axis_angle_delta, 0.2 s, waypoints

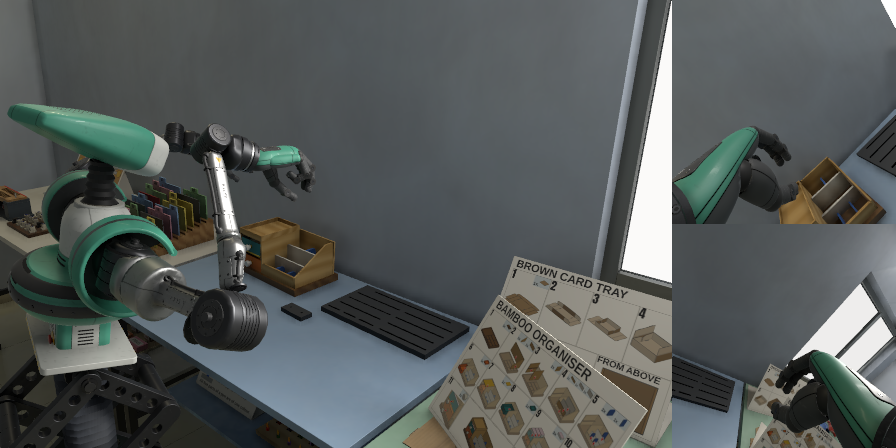R 399 -265 1256, 50 0 -87, 87 1 50, 18, tips 15 30 124, 24 63 125, 7 63 125, -10 41 66, -21 39 59. L 498 274 1156, 49 0 -87, -87 0 -49, 30, tips 15 -24 125, 23 -70 125, 7 -70 126, -10 -41 66, -21 -39 60. Base. Camera -160 -1323 1605, 49 80 -33, 85 -52 1

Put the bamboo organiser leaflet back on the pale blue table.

right position: 0.0 -0.3 -0.1; rotation: 0.98 0.22 -0.01 0.2; gripper: 1.8; thumb: 0.0 0.1 0.0; middle: 0.0 -0.1 0.0; ring: 0.0 0.0 0.0; little: 0.0 0.0 0.0
left position: 0.0 -0.3 0.0; rotation: 0.98 0.18 0.04 0.2; thumb: 0.0 0.0 0.0; middle: 0.0 -0.1 0.0; ring: 0.0 0.0 0.0; little: 0.0 0.0 -0.1
base: 0.4 -1.7 0.0
